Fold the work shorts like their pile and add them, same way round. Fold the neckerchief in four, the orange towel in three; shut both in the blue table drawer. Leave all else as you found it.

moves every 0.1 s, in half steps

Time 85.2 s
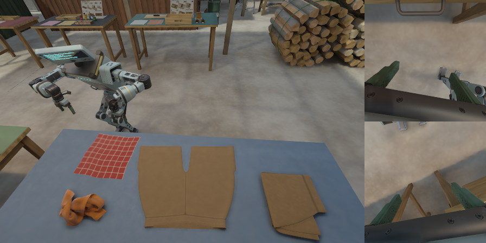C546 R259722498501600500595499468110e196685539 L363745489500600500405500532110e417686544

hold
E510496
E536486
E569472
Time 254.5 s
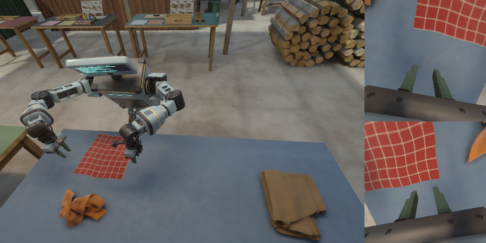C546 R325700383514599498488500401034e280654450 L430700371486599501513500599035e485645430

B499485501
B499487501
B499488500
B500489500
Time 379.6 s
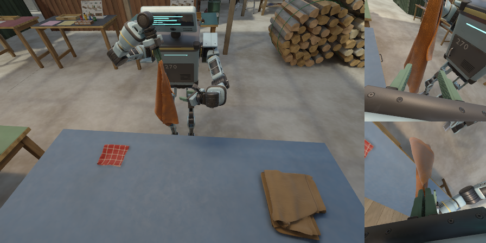C546 R464612481525595481555502584003e395613503 L498656455431531565565488575054e558660489

L454502533511524478490e471442482
L463506534513524476500e471440484
L467502533511522478496e472440488
L467510539508514485500e491470495
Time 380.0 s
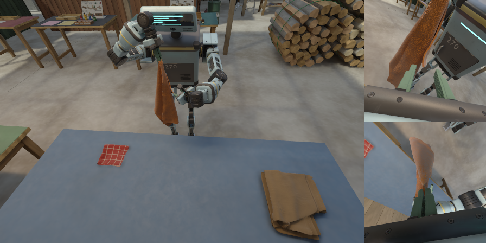C546 R464612481525595481555502584003e395613503 L488657463449534579574471560040e552647486

L468516545e512506502
L476520542e521524505
L485516533e519520503
L491512520
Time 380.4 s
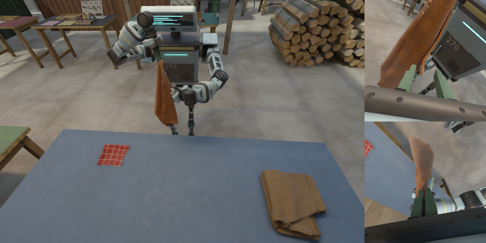C546 R464612481525595481555502584003e395612503 L482660471452534581575468558040e555650486

L497504507500500500497
hold
hold
hold
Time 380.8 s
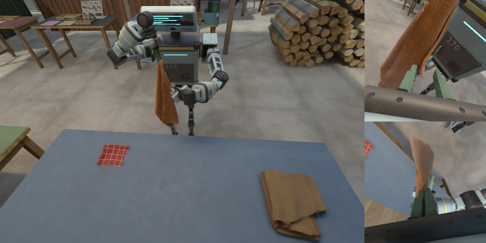C546 R464612481525595481555502584003e395612503 L482661472452534581575468558037e556650487

hold
hold
hold
hold
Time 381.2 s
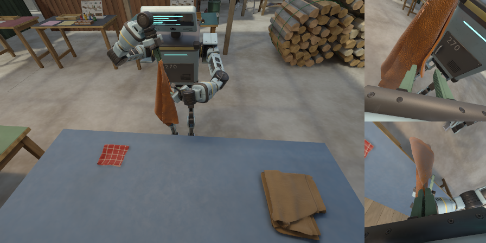C546 R464612481525595481555502584003e395612503 L482661472452534581575468558037e556650487

hold
hold
hold
hold
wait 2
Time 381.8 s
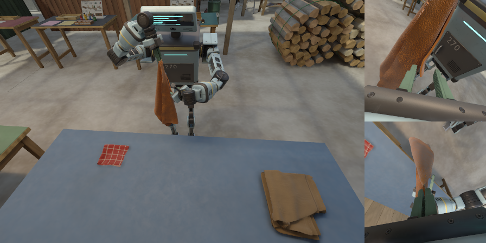C546 R464612481525595481555502584003e395612503 L482661472452534581575468558037e556650487

hold
hold
hold
hold
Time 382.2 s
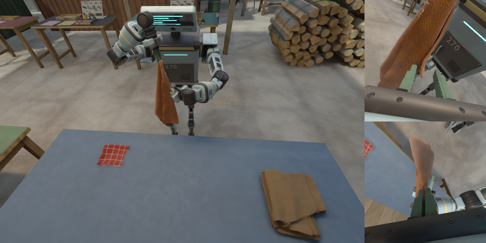C546 R464612481525595481555502584003e395612503 L482661472452534581575468558037e556650487

hold
hold
L495504507500500500497
L490508516500500500493
L485510520
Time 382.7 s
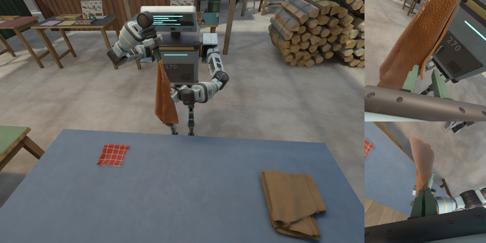C546 R464612481525595481555502584003e395612503 L481662474452534581575468558030e556651487

L483510523
L485510524
L489510522
L494506515
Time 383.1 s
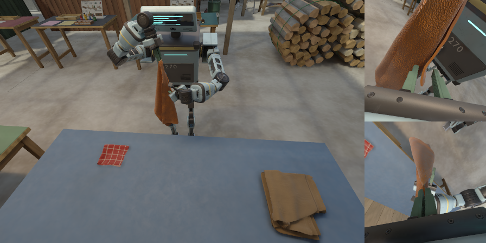C546 R464612481525595481555502584003e395612503 L477664479452534581575468558030e557654487

L495502509500500500497
hold
hold
L500500500500500500491
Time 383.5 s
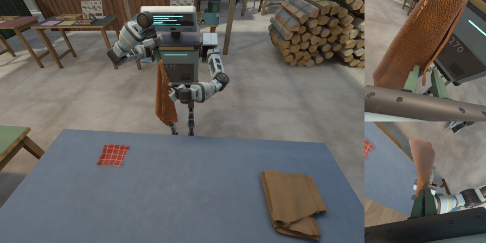C546 R464612481525595481555502584003e395612503 L477664480452534581575468558020e557655488

hold
L500500500500500500491
hold
L500500500500500500495
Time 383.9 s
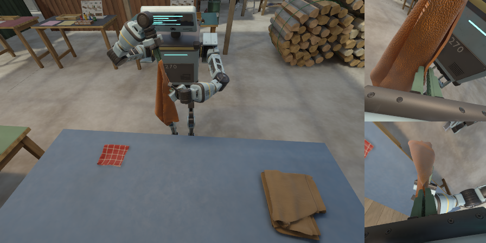C546 R464612481525595481555502584003e395612503 L477664480452534581575468558003e557655488

hold
hold
hold
hold
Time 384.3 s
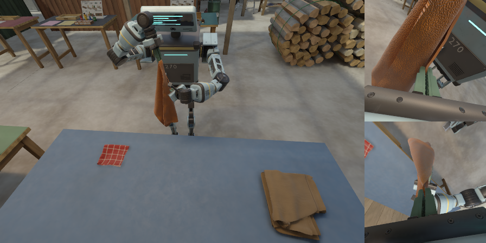C546 R464612481525595481555502584003e395612503 L477664480452534581575468558003e557655488

L500500500500500500490
hold
hold
hold
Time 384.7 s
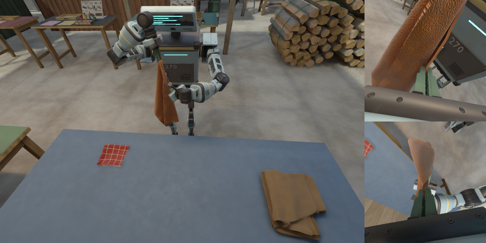C546 R464612481525595481555502584003e395612503 L477664480452534581575468558003e557655488

hold
hold
hold
hold
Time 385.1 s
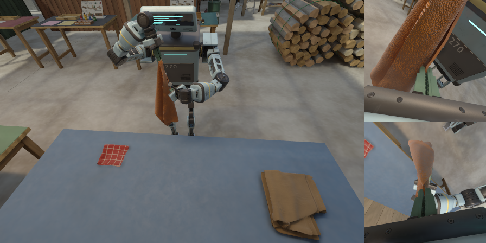C546 R464612481525595481555502584003e395612503 L477664480452534581575468558003e557655488

hold
hold
hold
hold
